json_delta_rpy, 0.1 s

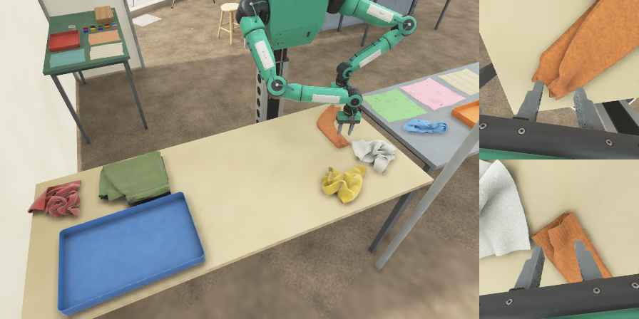R 580 102 862, 6 -2 -100, -38 -92 0, 42. L 291 246 839, -1 0 -100, -30 -95 1, 42. Base. Camera 1498 -800 1870, -66 23 -72, 34 94 -2

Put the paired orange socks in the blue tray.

{"right": {"position": {"x": -0.8, "y": -3.6, "z": 5.1}, "rotation": {"roll": -0.3, "pitch": -1.6, "yaw": 1.7}, "grip": 0.42}, "left": {"position": {"x": 0.3, "y": -0.8, "z": -0.6}, "rotation": {"roll": -0.2, "pitch": -0.1, "yaw": 3.4}}}
